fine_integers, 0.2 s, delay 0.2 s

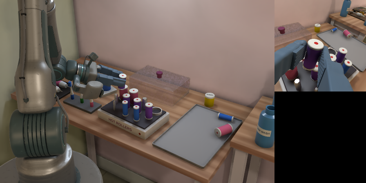R 483 107 167, 70 -61 -36, -70 -70 -17, 27. Base. Camera -367 -624 780, 68 53 -51, 60 -80 -2
48311,10685,16725,21312,-10279,15702,2664,0,0,0

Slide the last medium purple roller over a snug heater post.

48881,13924,15296,21659,-6485,16324,70,-4,6,0
